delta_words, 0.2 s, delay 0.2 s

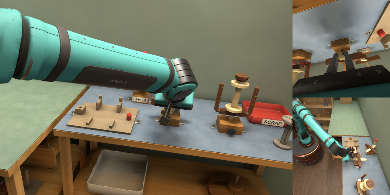R 116 373 709, 10 74 67, -99 1 14, 21. Camera 453, 3 43 90, 100 -8 0

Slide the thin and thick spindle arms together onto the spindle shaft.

R down 2 tipaway 0 close 21
